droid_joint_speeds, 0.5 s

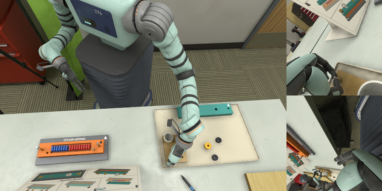R joints -9 18 -21 134 -138 75 -52, 307 -18 133, 43 87 24, -21 36 -91, 81, tips 13 -10 103, 18 89 104, 3 90 105. L joints -6 29 32 108 69 -86 9, 367 502 26, 0 0 -100, -100 -6 0, 0, tips 15 -29 90, 16 -45 92, 5 -36 57. Torso joints 219. Base. Camera 550 440 792, -45 -21 -87, -47 88 3

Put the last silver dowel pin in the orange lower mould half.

[0.00, 0.00, 0.00, 0.00, 0.00, 0.00, 0.00, 0.00, 0.000, 0.000, 0.000, 0.000, 0.000, 0.000, 0.000, 0.000, 0.000, 0.00, 0.06, 0.04, 0.10, 0.10, -0.14, 0.13, 1.00, 0.000, 0.000, 0.000, 0.000, 0.000, 0.000, 0.000, 0.000, -0.003, -0.001, 0.000, 0.000, 0.000]
